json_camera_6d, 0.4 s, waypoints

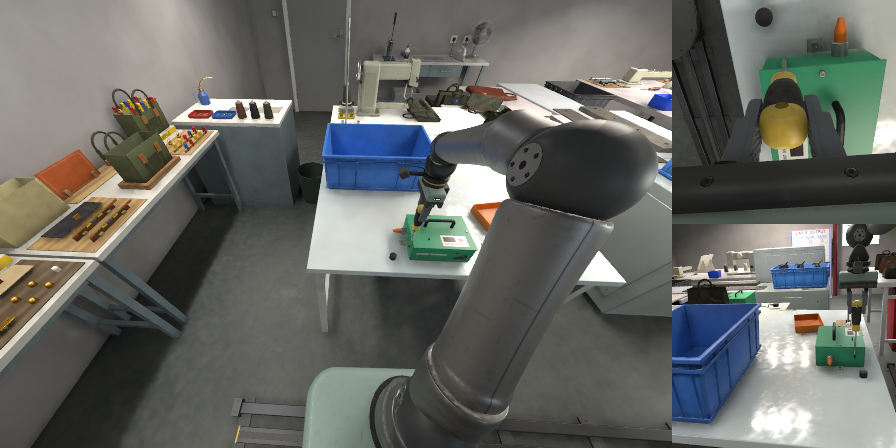R 272 -33 714, -1 69 72, 5 -72 69, 32. Base. Camera 704, 0 -69 -72
{"arm": {"position": [0.272, -0.033, 0.714], "rotation": [-0.999, -0.040, 0.030, 0.050, -0.722, 0.690], "gripper": 0.032}, "base": [0.000, 0.000, 0.000]}

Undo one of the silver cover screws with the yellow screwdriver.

{"arm": {"position": [0.268, -0.071, 0.675], "rotation": [-0.998, -0.046, 0.048, 0.067, -0.723, 0.688], "gripper": 0.029}, "base": [0.000, 0.000, 0.000]}
